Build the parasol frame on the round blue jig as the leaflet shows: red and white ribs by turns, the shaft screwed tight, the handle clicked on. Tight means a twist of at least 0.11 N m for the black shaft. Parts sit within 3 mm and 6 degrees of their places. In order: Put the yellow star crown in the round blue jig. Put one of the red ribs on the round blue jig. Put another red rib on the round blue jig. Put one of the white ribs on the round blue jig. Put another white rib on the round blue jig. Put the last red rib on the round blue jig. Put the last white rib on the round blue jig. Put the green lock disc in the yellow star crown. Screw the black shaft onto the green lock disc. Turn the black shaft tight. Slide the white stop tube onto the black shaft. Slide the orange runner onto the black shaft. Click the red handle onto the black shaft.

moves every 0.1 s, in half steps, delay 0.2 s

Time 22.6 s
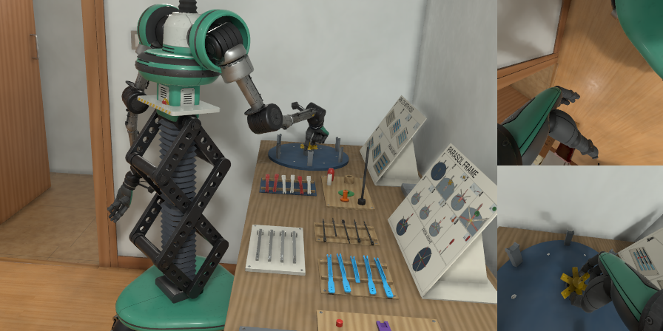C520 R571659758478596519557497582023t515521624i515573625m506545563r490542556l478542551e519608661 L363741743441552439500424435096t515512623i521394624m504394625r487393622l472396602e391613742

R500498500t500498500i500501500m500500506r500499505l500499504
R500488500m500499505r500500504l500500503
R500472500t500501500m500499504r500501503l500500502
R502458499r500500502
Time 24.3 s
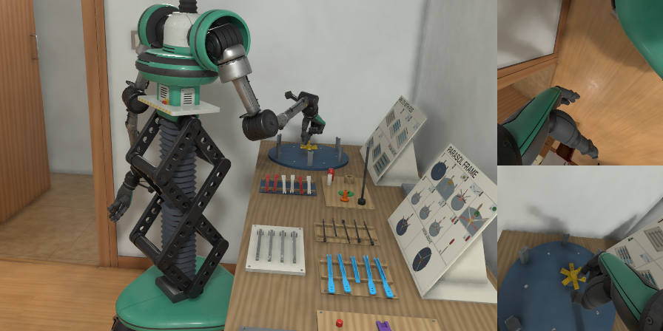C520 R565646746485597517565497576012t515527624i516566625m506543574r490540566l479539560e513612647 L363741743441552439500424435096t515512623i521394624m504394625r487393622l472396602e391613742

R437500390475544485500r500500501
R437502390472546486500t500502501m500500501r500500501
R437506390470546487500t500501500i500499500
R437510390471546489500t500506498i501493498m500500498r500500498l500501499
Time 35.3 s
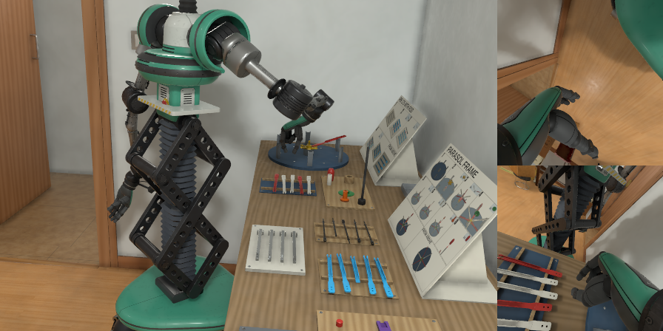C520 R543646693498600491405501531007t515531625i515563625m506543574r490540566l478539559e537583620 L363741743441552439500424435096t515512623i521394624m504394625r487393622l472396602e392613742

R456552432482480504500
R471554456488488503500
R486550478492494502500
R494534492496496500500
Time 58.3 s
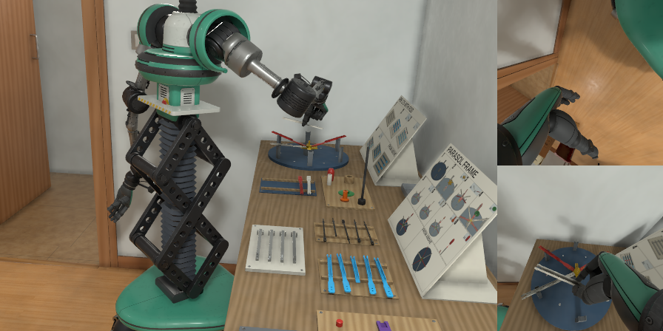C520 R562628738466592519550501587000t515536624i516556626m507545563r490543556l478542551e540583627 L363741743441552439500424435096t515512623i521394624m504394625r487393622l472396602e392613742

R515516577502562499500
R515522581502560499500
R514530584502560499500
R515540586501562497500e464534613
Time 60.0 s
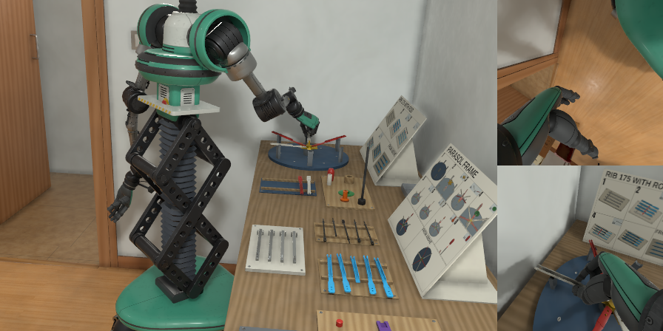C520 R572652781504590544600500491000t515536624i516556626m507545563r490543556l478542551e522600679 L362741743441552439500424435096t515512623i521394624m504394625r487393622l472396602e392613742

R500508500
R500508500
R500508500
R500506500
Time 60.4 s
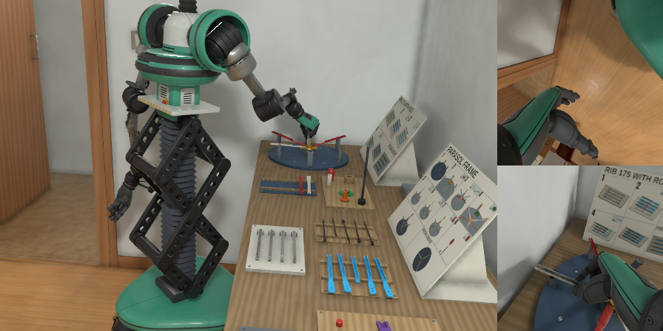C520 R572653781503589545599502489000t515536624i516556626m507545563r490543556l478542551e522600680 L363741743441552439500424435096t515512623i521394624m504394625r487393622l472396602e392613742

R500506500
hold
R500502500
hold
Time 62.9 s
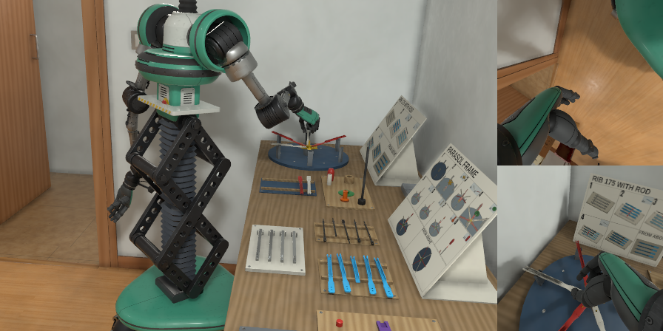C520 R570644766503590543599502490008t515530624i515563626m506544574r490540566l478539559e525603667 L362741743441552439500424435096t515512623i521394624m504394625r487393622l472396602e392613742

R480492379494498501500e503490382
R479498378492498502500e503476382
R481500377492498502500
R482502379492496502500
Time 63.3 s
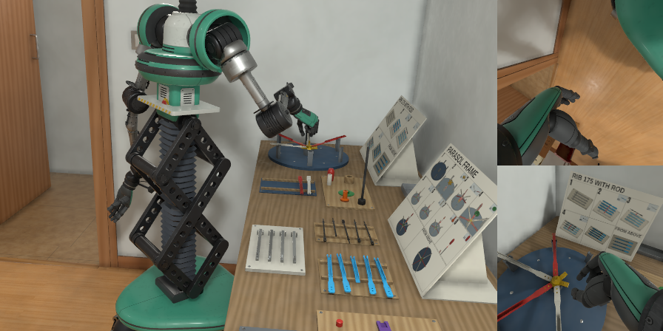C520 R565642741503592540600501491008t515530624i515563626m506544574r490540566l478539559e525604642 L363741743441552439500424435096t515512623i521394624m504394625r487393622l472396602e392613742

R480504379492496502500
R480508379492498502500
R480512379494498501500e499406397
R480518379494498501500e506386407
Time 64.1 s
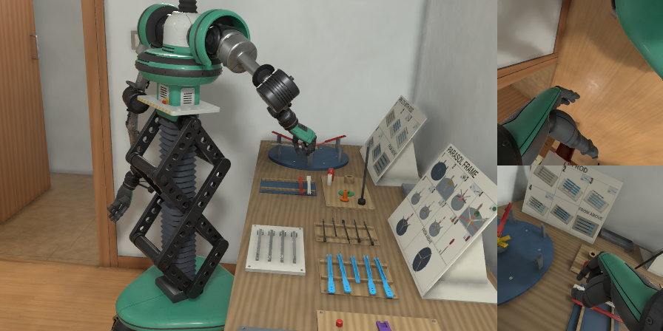C520 R556646689501595531600501494008t515530624i515563626m506544574r490540566l478539559e524572598 L362741743441552439500424435096t515512623i521394624m504394625r487393622l472396602e392613743

R489552432496500502500
R494552459
R496544482498500501500
R500524496
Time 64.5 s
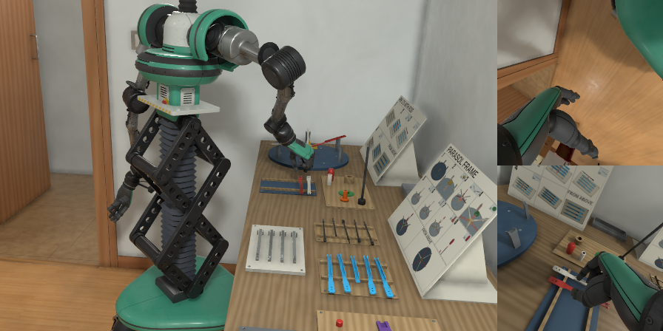C520 R553657671500596528600502494008t515530624i515563626m506544574r490540566l478539559e527556594 L363741743441552439500424435096t515512623i521394624m504394625r487393622l472396602e392613743

R500508500
R500500500
hold
R500500500
R500512500
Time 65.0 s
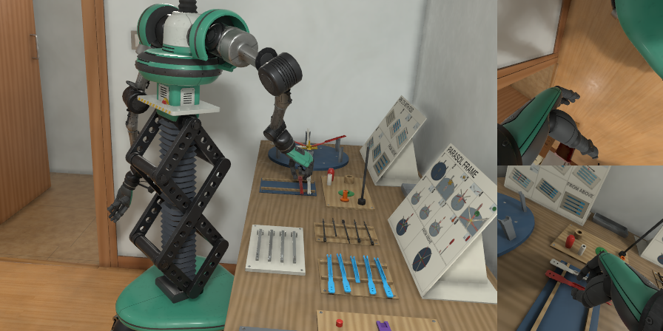C520 R553662670500596528600502494008t515530624i515563626m506544574r490540566l478539559e525560594 L363741743441552439500424435096t515512623i521394624m504394625r487393622l472396602e392613743

R502522499499502498500
R500526500
R500522500
R500514500
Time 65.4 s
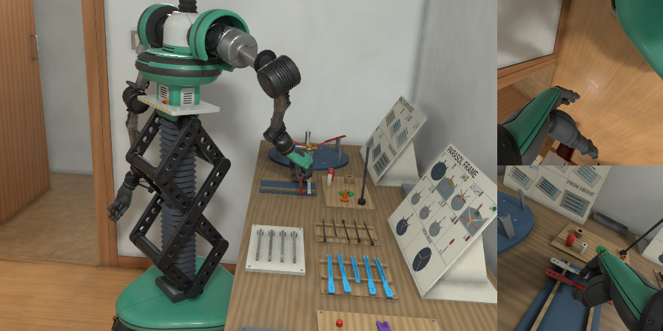C520 R553664670500596527600502494008t515530624i515563626m506544574r490540566l478539559e523563594 L362741743441552439500424435096t515512623i521394624m504394625r487393622l472396602e392613743

R500504500
hold
hold
R502500499t500505500i501493500
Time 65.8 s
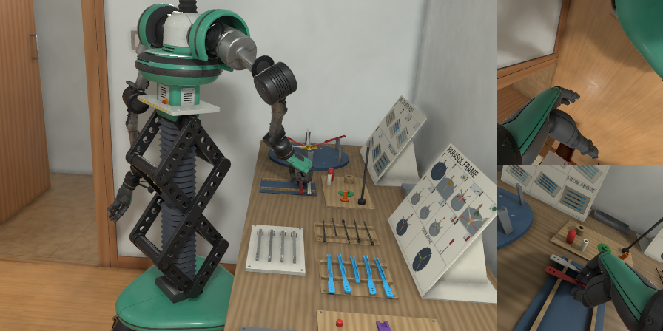C520 R553667670501596527600501493008t515530624i515563626m506544574r490540566l478539559e522566594 L363741743441552439500424435096t515512623i521394624m504394625r487393622l472396602e392613743

hold
R503500501t500505500i501493500
R503498501t500505500i501493500
Rt500502499i500496498
R500494500t501507498i501492497m500500498r500500498l501500499
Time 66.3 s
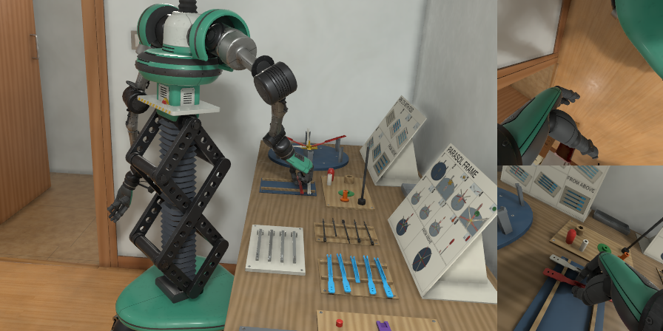C520 R553667670501596527600501493001t515534625i516557626m506544574r490540566l478539559e522566594 L362741743441552439500424435096t515512623i521394624m504394625r487393622l472396602e392613743

R500474500t501509496i501491496m500500497r500500497l501500497
R502448508498500501500m500500497
R505426531496500502500t501510497m500500497r500500497l501500497
R513416558494500501500m500500497r500500497
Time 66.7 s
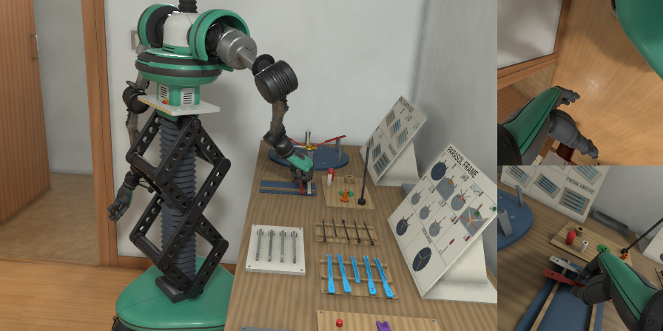C520 R554665670501596527600501493000t515535624i516556626m506544573r490540564l479539558e523564594 L363741743441552439500424435096t515512623i521394624m504394625r487393622l472396602e392613743

R519426584491502500500t501509498m500500497l501501498
R522442602491502500500m500500497r500500497l500500498
R525458612492502502500e492636563
R525472618492500502500m500500497r500501497l500500498
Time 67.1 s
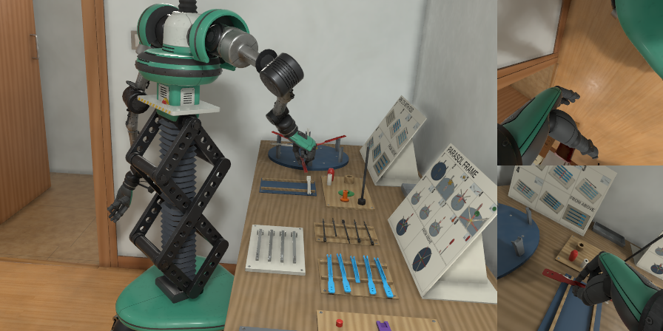C520 R556649681501597523600501493000t515535624i516556625m506544569r490540561l479539555e525564595 L362741743441552439500424435096t515512623i521394624m504394625r487393622l472396602e392613743

R526486624491500500500
R526496624489500501500m500500497l500501498
R525504623491500500500
R523512617493502499500m500501498r499501499l500501499
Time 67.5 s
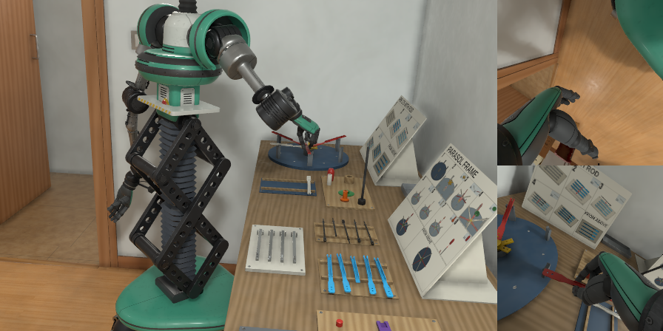C520 R562642705500599517600501492000t515535624i516556625m506544566r491541558l479539553e525592614 L363741743441552439500424435096t515512623i521394624m504394625r487393622l472396602e392613742

R521524603493502499500e510522614
R518532582
R513536551499500498500m500500499r500502499l500501499
R506536523
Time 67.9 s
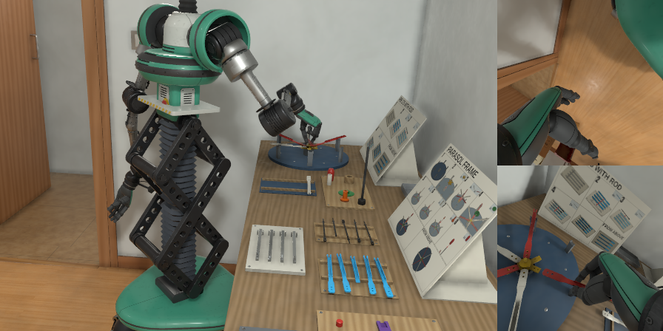C520 R567645730499600510600501491000t515535624i516556625m506545563r490541557l479541551e528602642 L362741743441552439500424435096t515512623i521394624m504394625r487393622l472396602e392613742

R502524505
R501510497500502500500
hold
hold
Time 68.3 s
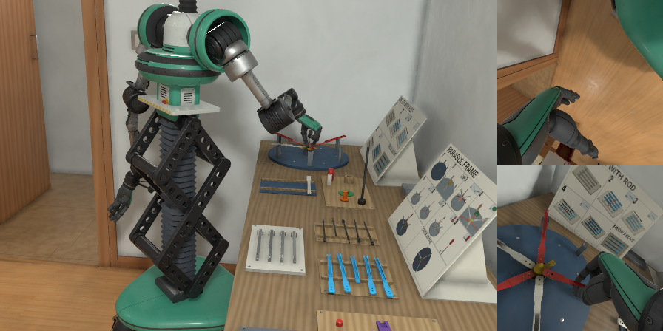C520 R569651737500600509600501491000t515535624i516556625m506545563r490543556l478542550e527603651 L363741743441552439500424435096t515512623i521394624m504394625r487393622l472396602e392613743

R501502497501502497500
R501504497499506494500
R500504496498508495500
R500502496498508495500
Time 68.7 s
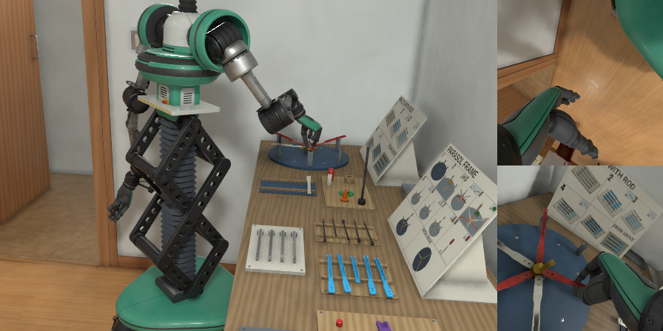C520 R569652737501600509600500490000t515535624i516556625m506545563r490543556l478542550e527603651 L363741743441552439500424435096t515512623i521394624m504394625r487393622l472396602e392613743

R499502498
hold
hold
hold
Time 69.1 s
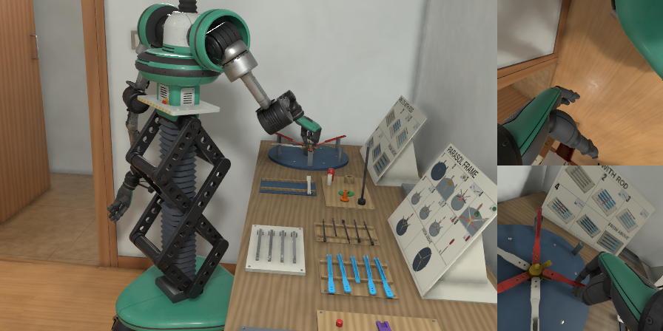C520 R569653736505600507599497485000t515535624i516556625m506545563r490543556l478542550e526604652 L363741743441552439500424435096t515512623i521394624m504394625r487393622l472396602e392613743

R499502503498500501500
R499504503
R498504501497500499500
R499506498
R501506497500500500500
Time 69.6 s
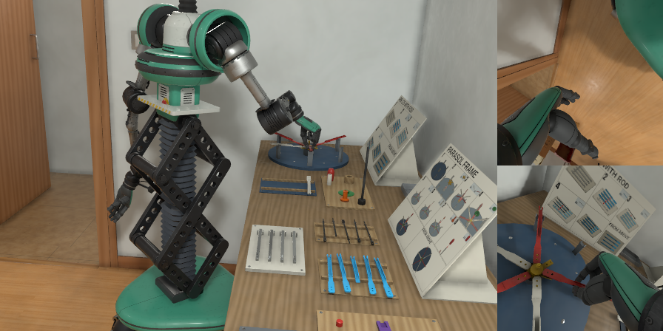C520 R569653737504600506599497485000t515535624i516556625m506545563r490543556l478542550e526604653 L363741743441552439500424435096t515512623i521394624m504394625r487393622l472396602e392613743

R501506497
R502506499
R500506500t502510497
hold
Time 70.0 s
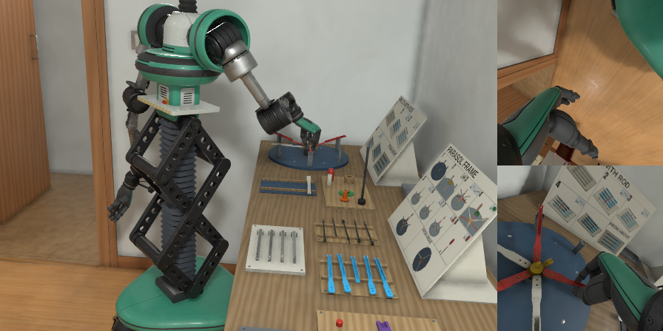C520 R569654736504600506599496485000t515535624i516556625m506545563r490543556l478542550e526604652 L363741743441552439500424435096t515512623i521394624m504394625r487393622l472396602e392613743

hold
hold
Rt501505499i501496499
Rt499500500i500499500
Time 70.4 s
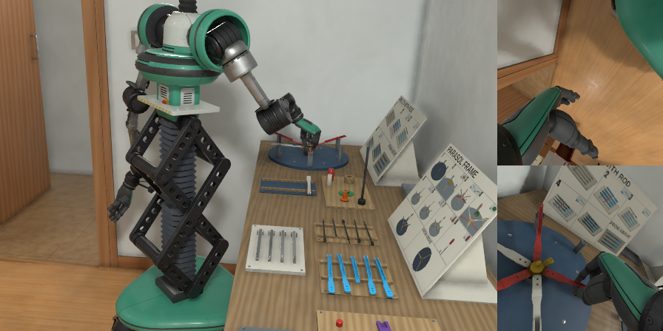C520 R569655736504600506599496485001t515535624i516557626m506545563r490543556l478542550e526604653 L362741743441552439500424435096t515512623i521394624m504394625r487393622l472396602e392613743

Rt500499500i500501500
Rt500498500i500501500
Rt501498500i500502500
Rt500497500i499503500
Rt500497500i499504500
Rt500499500i499504500m500500502r500499502l500500503
Rm500499507r500498506l500499503
Rm500499505r500498504l501498506
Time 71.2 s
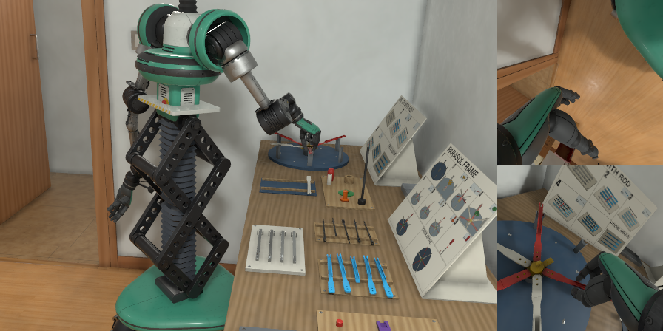C520 R569655736504600506599496485007t515531624i515560626m506545563r490543556l478542550e526604653 L363741743441552439500424435096t515512623i521394624m504394625r487393622l472396602e392613743

Rm500499507r500497504l500499503
Rm500500505r500498504l501498503
R500494500m500500505l501499503
R500482500
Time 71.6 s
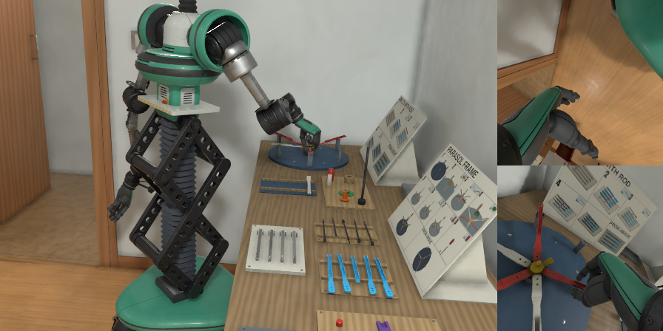C520 R569655736504600506599496485007t515531624i515563626m507544570r490540562l478540556e526604653 L363741743441552439500424435096t515512623i521394624m504394625r487393622l472396602e392613743

R499468494r500501502
R498456481l500500501
R494452454498500501500
R491456418496500502500e513484422
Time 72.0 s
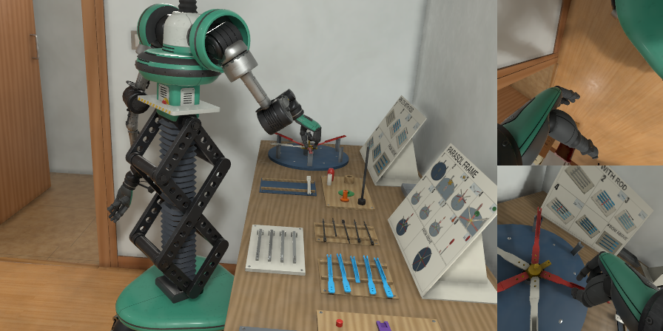C520 R569650735505600506599496485007t515531624i515563626m507544574r490540565l479539559e526604652 L363741743441552439500424435096t515512623i521394624m504394625r487393622l472396602e392613743

R489468389495500502500e510474397
R486482374492500502500e500466385
R487494370488498503500e495456388
R487506370483498506500e495446392
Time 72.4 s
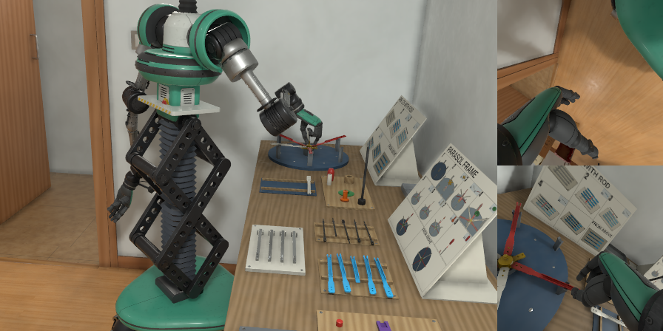C520 R567642717504600503599496485007t515531624i515563626m507544574r490540566l479539559e528601637 L363741743441552439500424435096t515512623i521394624m504394625r487393622l472396602e392613742

R486520372479498507500
R485534377477498506500
R489550393477498506500
R493564417479498507500
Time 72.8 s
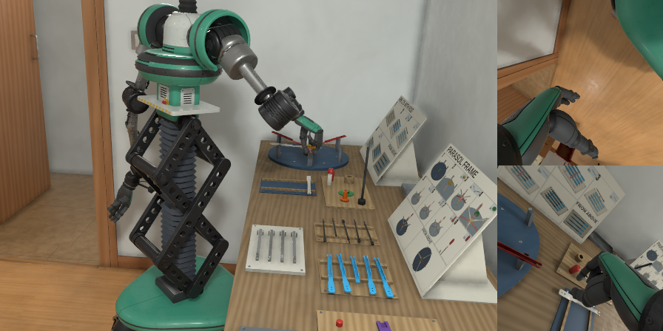C520 R563645689501600491599498488007t515531624i515563626m507544574r490540566l479539559e527590614 L363741743441552439500424435096t515512623i521394624m504394625r487393622l472396602e392613742

R495568445483498506500
R496560473488500503500
R498540492494500501500
R500516500
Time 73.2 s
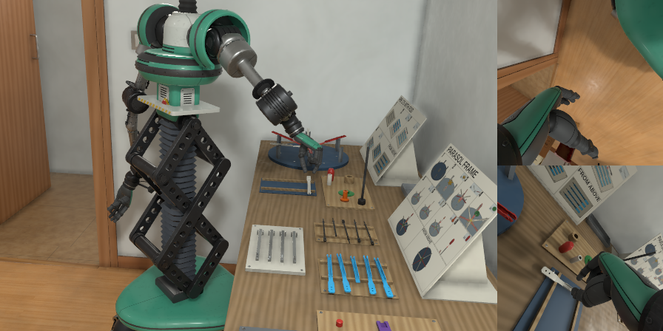C520 R561658673497597478599501489007t515531624i515563626m507544574r490540566l479539559e524584605 L362741743441552439500424435096t515512623i521394624m504394625r487393622l472396602e392613742

hold
R500500500
hold
R500506500
R500518500
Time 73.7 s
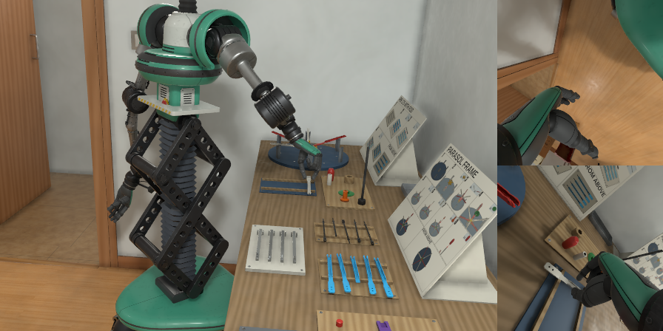C520 R561662672497597476599501489007t515531624i515563626m507544574r490540566l479539559e523586607 L362741743441552439500424435096t515512623i521394624m504394625r487393622l472396602e392613742

R500526500
R500524500
R501518497
hold
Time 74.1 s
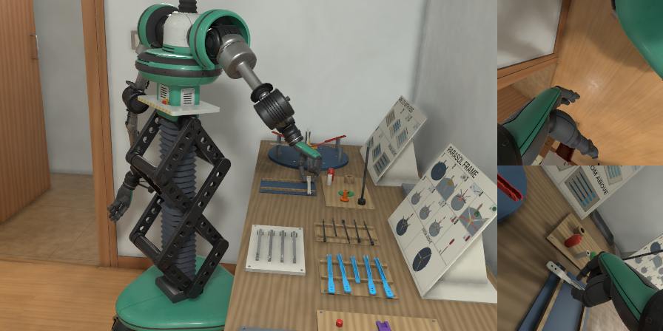C520 R561665672497597476599501489007t515531624i515563626m507544574r490540566l479539559e522588607 L362741743441552439500424435096t515512623i521394624m504394625r487393622l472396602e392613742

hold
hold
hold
R501500502t500503500i501495500
Rt500505500i501493500
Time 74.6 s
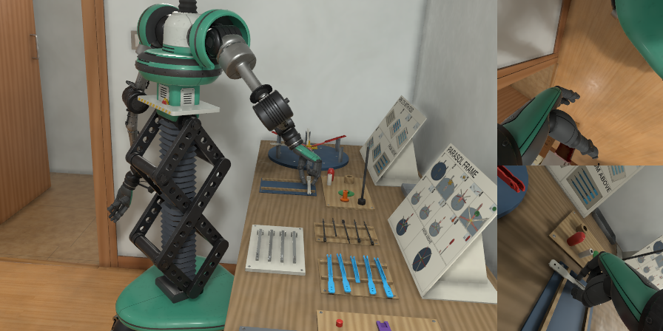C520 R561667672497597476599501489007t515531624i515563626m507544574r490540566l479539559e522589608 L363741743441552439500424435096t515512623i521394624m504394625r487393622l472396602e392613742

Rt500505500i501493500
R500494500500498500500t500505500i501493499
R501472502500494500500t500503499i501495498
R502448508498486501500t500507498i501492497m500500498r500500499l500501499e518470487
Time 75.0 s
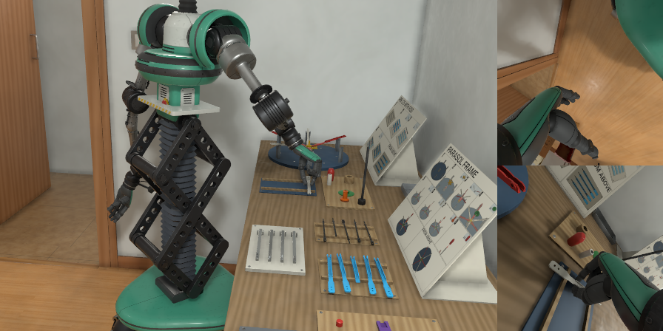C520 R561667672497597476599501489001t515535625i516557627m507544574r490540566l479539559e522589608 L363741743441552439500424435096t515512623i521394624m504394625r487393622l472396602e392613742

R509430529494470501500t501510496i501491496m500500497r500500497l501500497e526466495
R515424552491454500500i501491497m500500497l501500497
R522432571490446498500m500500497r500500497l501501497
R524450581490442498500m500500497r500500497l501500498
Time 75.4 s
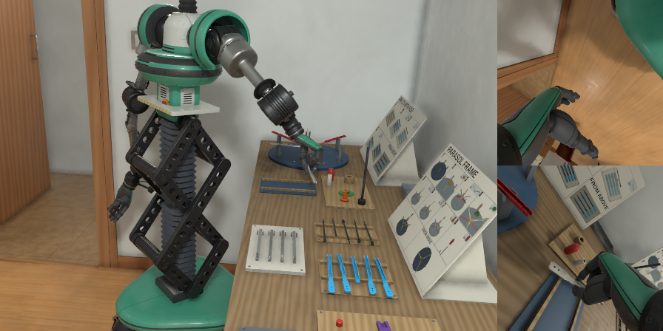C520 R563655676501596473600500505000t515535624i516556625m507544571r490540564l479539557e525584606 L362741743441552439500424435096t515512623i521394624m504394625r487393622l472396602e392613742

R530462594490442498500t501509498i502490497m500500497l500500498
R533470601491444495500m500500497r500500497l500500498
R535478609493446494500
R537486615493452494500m500500497r500501497l500501498
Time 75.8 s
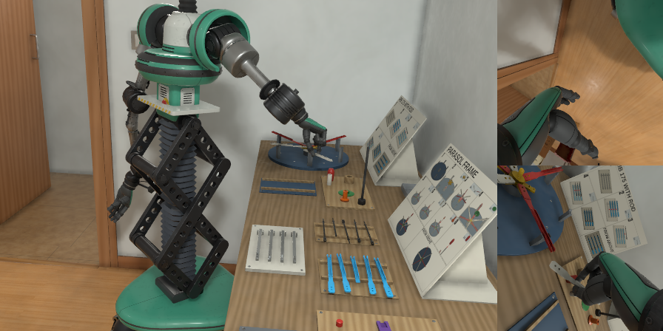C520 R569645694515594469589501546000t515536624i516556626m507544568r490540560l479539554e530584612 L362741743441552439500424435096t515512623i521394624m504394625r487393622l472396602e392613743

R540494616496460495500
R540502616498466496500t502509497m500500497l500501498e523520589
R540510616498474496500m500501498r499501499e519516595
R538516612500482496500e511514601
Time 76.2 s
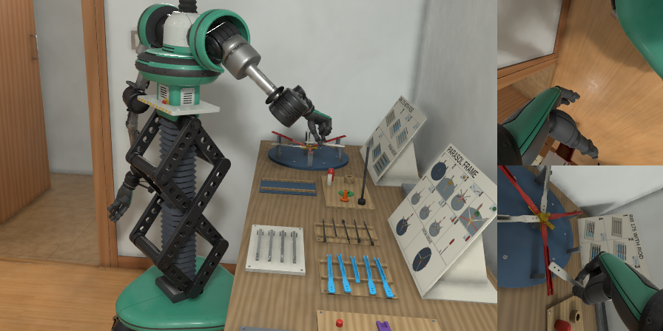C520 R578642719529591472569501572000t515536625i517556626m507544565r491541557l479540552e535590628 L363741743441552439500424435096t515512623i521394624m504394625r487393622l472396602e392613743

R534524599501488497500
R528532582502492499500r500502499l500501500
R520536553502496499500
R510536526
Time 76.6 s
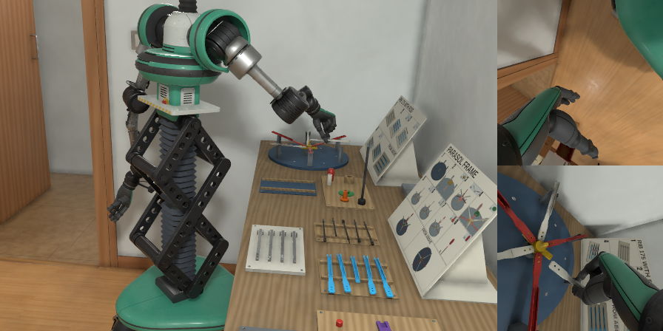C520 R586646741534590474559501581000t515536624i517556626m507545563r490541557l478541551e538593649 L362741743441552439500424435096t515512623i521394624m504394625r487393622l472396602e392613743

R503526507
hold
hold
R500500500
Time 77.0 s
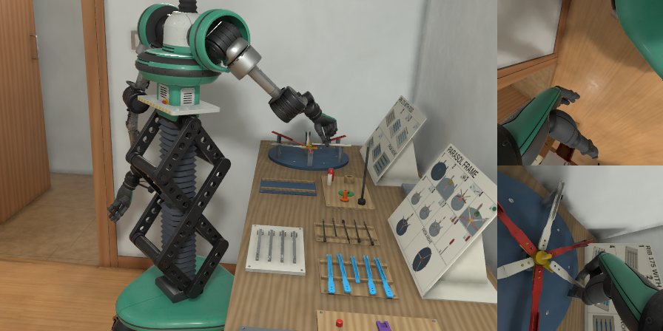C520 R589652747535590475558500581000t515536624i517556626m507545563r490543556l478542551e537594657 L363741743441552439500424435096t515512623i521394624m504394625r487393622l472396602e392613743

R500500500502500499500
R498502501505500496500
R498504501506502493500
R498504501507502490500
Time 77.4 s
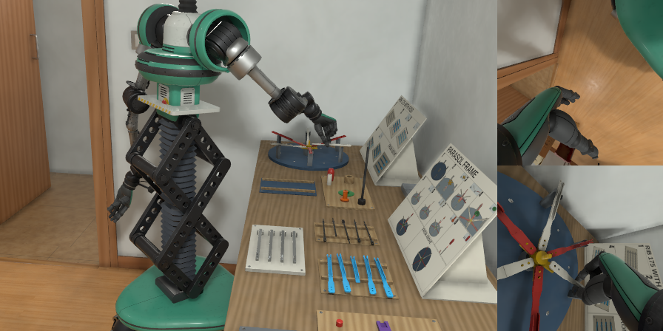C520 R589652747535590476558499581000t515536624i517556626m507545563r490543556l478542551e536595657 L363741743441552439500424435096t515512623i521394624m504394625r487393622l472396602e392613743

R498504501508502490500
hold
hold
hold
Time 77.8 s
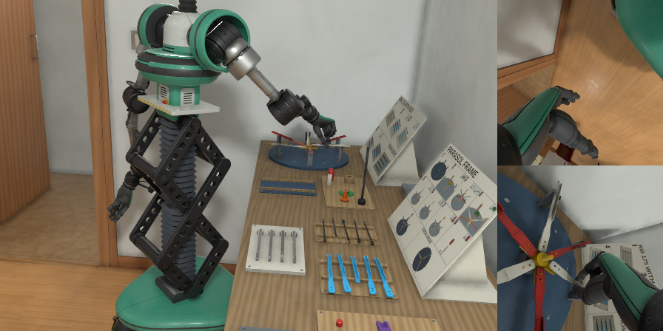C520 R588653747541589480559491580000t515536624i517556626m507545563r490543556l478542551e535596655 L363741743441552439500424435096t515512623i521394624m504394625r487393622l472396602e392613743

R498502501501500497500
R497504499503500497500
R497506499503500497500
R502506499
R502508499
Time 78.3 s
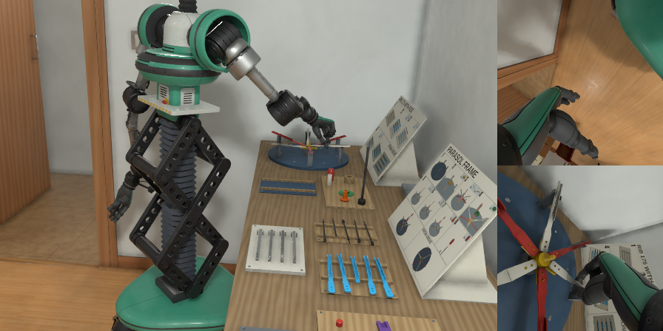C520 R588654747542589481559489580000t515536624i517556626m507545563r490543556l478542551e534597655 L363741743441552439500424435096t515512623i521394624m504394625r487393622l472396602e392613743

R502508499
R500508500
R500506500
hold
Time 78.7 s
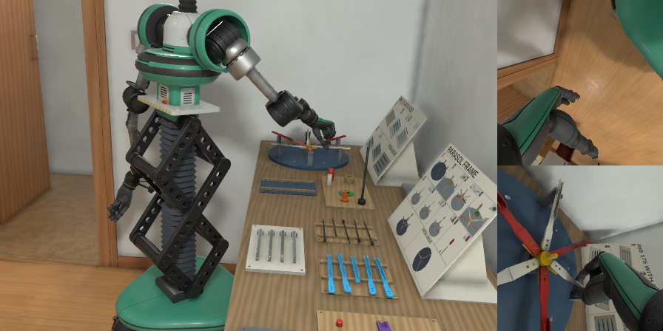C520 R589655747543588481559488580000t515536624i517556626m507545563r490543556l478542551e534597655 L363741743441552439500424435096t515512623i521394624m504394625r487393622l472396602e392613743

hold
Rt501505499i500495499
Rt500499500i500499500
Ri500501500
Rt500498500i500501500
Rt500498500i500502500
Rt501497500i500503500
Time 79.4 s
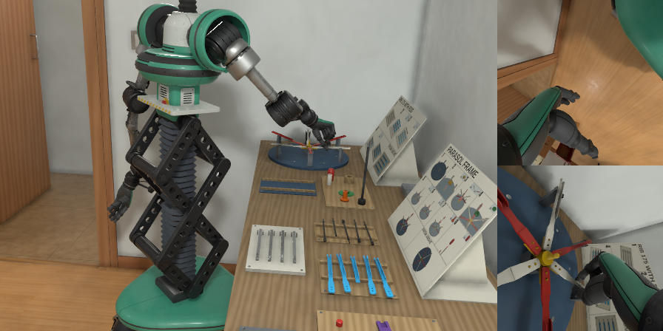C520 R588656747543588481559488580002t515534624i516557626m507545563r490543556l478542551e534598655 L362741743441552439500424435096t515512623i521394624m504394625r487393622l472396602e392613743

Rt500496500i499506499m500498503r500499504l501498502
Rt500498500i499505499m500498505l500499503
Rm500499508r500498507l500498506
hold
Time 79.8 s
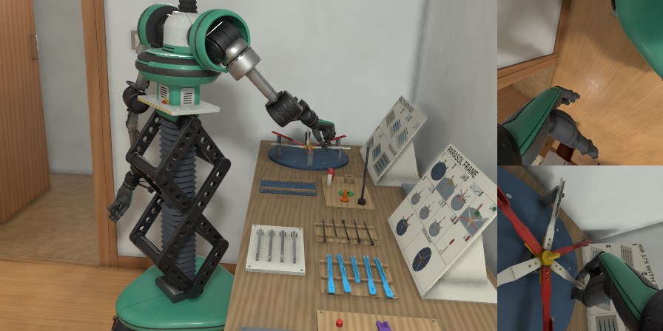C520 R588656747543588481559488580006t515531624i516560626m507544564r490543557l478541552e534598655 L363741743441552439500424435096t515512623i521394624m504394625r487393622l472396602e392613743

R500488500m500500504r500501503l500500502
R500472500i500499500m500500502r500500502l501500502
R500458500m499500502r500500502
R500452500r500499502
